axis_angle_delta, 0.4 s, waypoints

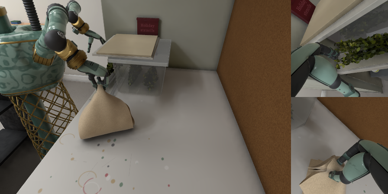R 266 -514 168, 7 14 -99, 89 -46 0, 5, tips 11 23 104, 14 43 105, 5 38 53. L 325 -55 147, 0 0 -100, -100 0 0, 81, tips 13 10 103, 18 -89 104, 3 -89 105. Camera 204 -1045 482, 32 76 -57, 92 -39 1

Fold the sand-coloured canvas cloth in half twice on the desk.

right position: -0.3 -1.0 -0.8; rotation: -0.87 0.48 0.08 7.5; gripper: 0.0; thumb: 0.2 0.9 -0.2; index: 0.2 -0.9 -0.3; middle: 0.0 0.0 0.0
left position: 0.0 0.0 0.0; rotation: -0.91 -0.40 -0.05 0.1
